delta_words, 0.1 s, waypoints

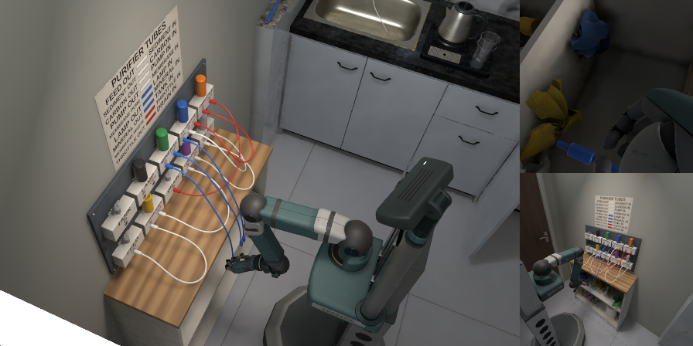R 6 1880 956, -41 54 73, -86 4 -51, 3, tips 18 34 106, 18 60 107, 6 43 74. Base. Camera 2517, 5 80 60, 100 -6 0

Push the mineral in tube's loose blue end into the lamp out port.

R left 7 down 1 away 12 cw 1 open 1t500499501i500501501m500500501
